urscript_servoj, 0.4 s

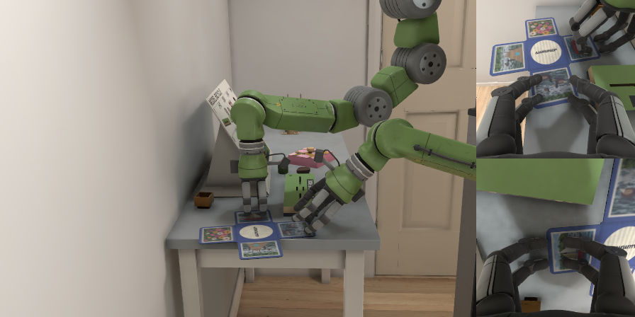R joints 3 -10 54 57 143 123 63, 506 -194 -1, 3 9 -100, 30 95 10, 20, tips 18 -18 130, 18 18 131, -18 18 131, -18 -18 130. L joints -40 -16 6 115 151 71 -97, 440 -58 29, 63 -34 -70, -48 -88 0, 42, tips 18 29 147, 18 -29 147, -18 -29 147, -18 29 147. Torso joints 706. Base. Camera 880 860 457, -29 -92 -27, -95 32 -5
servoj([0.0458, -0.1811, 0.9417, 0.9931, 2.4948, 2.1398, 1.1021]) # right
rq_move(215) # right
set_thumb([0.018, -0.018, 0.130]) # right
set_index([0.018, 0.018, 0.131]) # right
set_middle([-0.018, 0.018, 0.131]) # right
set_ring([-0.018, -0.018, 0.130]) # right
servoj([-0.7002, -0.2815, 0.1055, 2.0159, 2.6298, 1.2463, -1.6899]) # left
rq_move(170) # left
set_thumb([0.018, 0.029, 0.147]) # left
set_index([0.018, -0.029, 0.147]) # left
set_middle([-0.018, -0.029, 0.147]) # left
set_ring([-0.018, 0.029, 0.147]) # left
set_torso([0.706])
set_base([0.000, 0.000, 0.0000])

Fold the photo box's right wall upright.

servoj([0.0351, -0.1722, 0.9327, 0.9886, 2.4997, 2.1351, 1.1155]) # right
rq_move(213) # right
set_ring([-0.018, -0.018, 0.131]) # right
servoj([-0.6987, -0.2801, 0.1051, 2.0141, 2.6320, 1.2455, -1.6910]) # left
rq_move(171) # left
set_middle([-0.018, -0.029, 0.146]) # left
set_ring([-0.018, 0.030, 0.146]) # left
